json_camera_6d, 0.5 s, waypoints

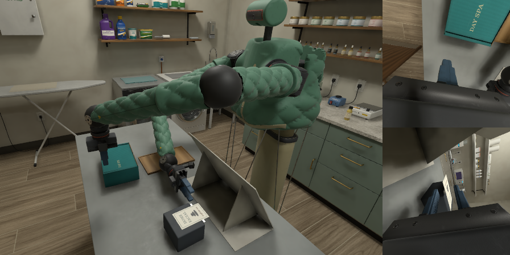R -4 271 875, 50 50 -71, 9 -84 -53, 36. L -362 145 911, -2 90 43, 91 -16 39, 0. Base. Camera 715, 3 -90 -44
{"right": {"position": [-0.004, 0.271, 0.875], "rotation": [0.859, -0.199, 0.473, 0.095, -0.845, -0.527], "gripper": 0.036}, "left": {"position": [-0.362, 0.145, 0.911], "rotation": [-0.416, -0.402, 0.815, 0.909, -0.160, 0.385], "gripper": 0.000}, "base": [0.000, 0.000, 0.000]}

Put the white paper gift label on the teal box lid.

{"right": {"position": [0.017, 0.291, 0.852], "rotation": [0.855, -0.215, 0.472, 0.083, -0.842, -0.533], "gripper": 0.033}, "left": {"position": [-0.361, 0.146, 0.911], "rotation": [-0.417, -0.403, 0.815, 0.909, -0.161, 0.385], "gripper": 0.000}, "base": [0.000, 0.000, 0.000]}
